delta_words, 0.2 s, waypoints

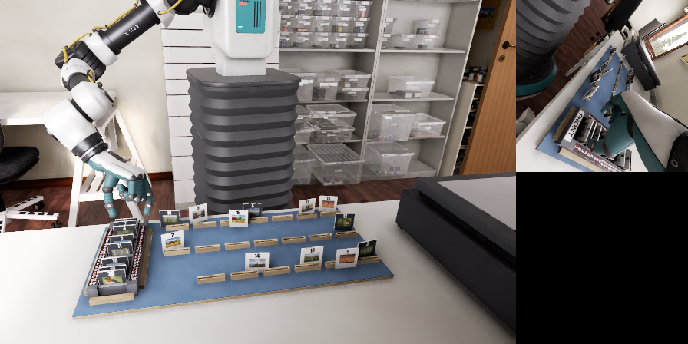R -273 380 657, 4 97 -25, 98 0 18, 36, tips 15 11 125, 15 82 126, 7 43 72, -10 40 63, -21 39 57. Base. Camera 460, 1 39 92, 100 -2 0

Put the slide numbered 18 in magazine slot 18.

R right 41 up 8 away 32 cw 5 close 1t500500500i500501500m500500501r500500501l500500502 B500500500
